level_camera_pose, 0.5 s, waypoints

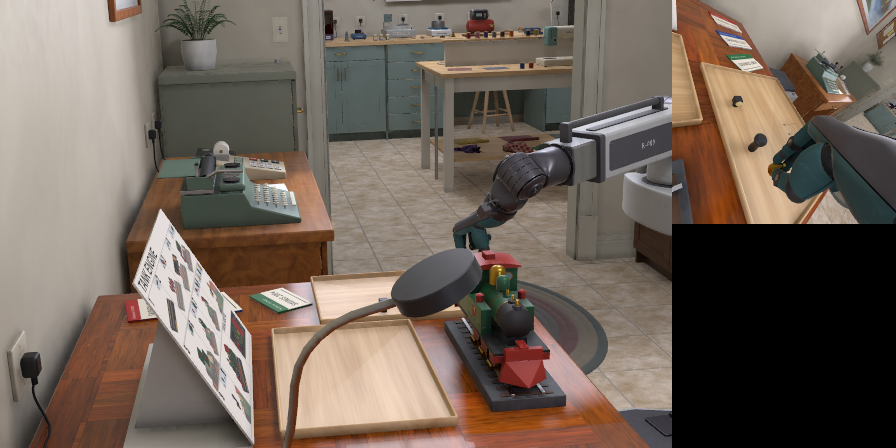R 251 565 1702, 0 100 0, -63 0 77, 3, tips 15 38 121, 24 56 121, 6 56 123, -8 28 65, -17 31 57. Base. Camera 659, -1 26 96, 100 3 0
R563641676500600500437500577003t500500500i500500500m500500500r500500500l500500500 B500500500

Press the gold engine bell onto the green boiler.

R564619654500600500418500557000t501505499i499498500m500496498r500501498
